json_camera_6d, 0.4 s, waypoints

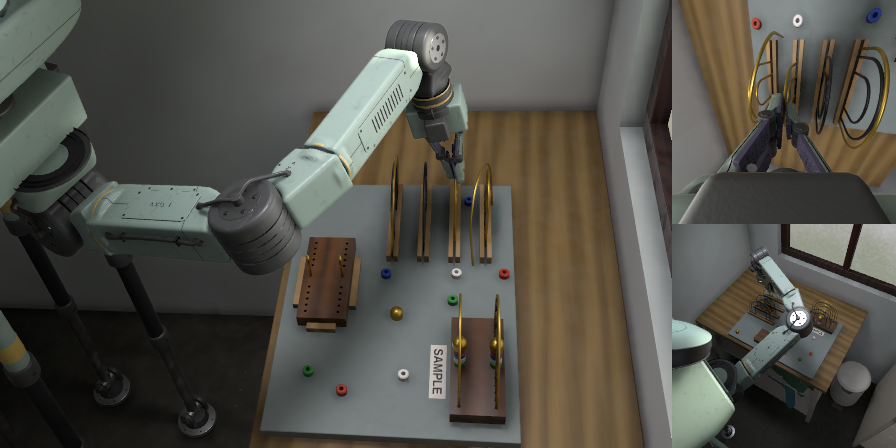R 191 -91 1374, 31 66 69, -95 14 30, 2. Base. Camera 1126, -10 -67 -74
{"arm": {"position": [0.191, -0.091, 1.374], "rotation": [-0.102, 0.740, -0.665, -0.945, 0.136, 0.297], "gripper": 0.002}, "base": [0.000, 0.000, 0.000]}

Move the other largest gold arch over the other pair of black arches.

{"arm": {"position": [0.191, -0.087, 1.378], "rotation": [-0.102, 0.741, -0.664, -0.945, 0.138, 0.298], "gripper": 0.000}, "base": [0.000, 0.000, 0.000]}
